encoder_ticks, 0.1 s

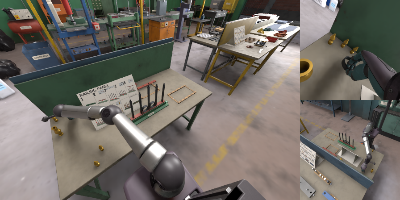R joints -17 84 61 33 85 -52 -126, 762 373 51, 7 -1 -100, 99 10 6, 2, tips 15 40 124, 23 55 125, 7 57 125, -10 42 56, -22 42 51. Torso joints 625. Base. Head -31 45. Camera 14 114 753, 60 -37 -71, -52 -86 0
1855,3006,2738,2420,3014,1460,616,2,15,40,124,23,55,125,7,57,125,-10,42,56,-22,42,51,625,0,0,2048,1694,2559

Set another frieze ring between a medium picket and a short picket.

1879,2932,2652,2565,2876,1501,811,0,16,50,121,22,49,123,6,53,123,-11,43,56,-21,41,52,625,0,0,2048,1695,2560
